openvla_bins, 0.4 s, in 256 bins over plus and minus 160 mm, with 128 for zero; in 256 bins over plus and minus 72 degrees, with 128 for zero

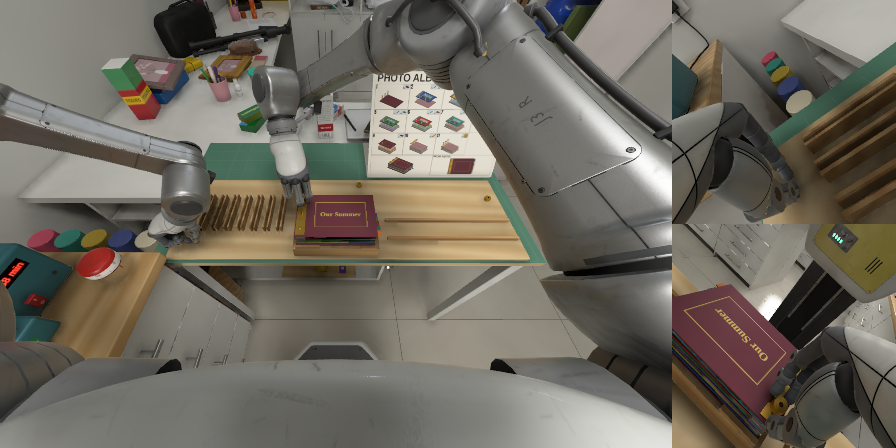R -85 -75 567, 0 57 82, 23 80 -55, 19, tips 16 33 134, 26 68 135, 7 68 135, -11 43 71. L -385 43 595, 0 57 82, 100 0 0, 0, tips 17 -42 133, 18 -61 134, 7 -47 79, -11 -44 69. Base. Head 0 55. Camera 537, 0 -57 -82

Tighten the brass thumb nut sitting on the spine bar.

127 128 128 128 129 130 36 129 131 128 127 125 128 128 125 128 128 128 128 128 128 128 128 128 128 8 128 128 128 128 128 128 128 128 128 128 128 128 128 128 128 128 128
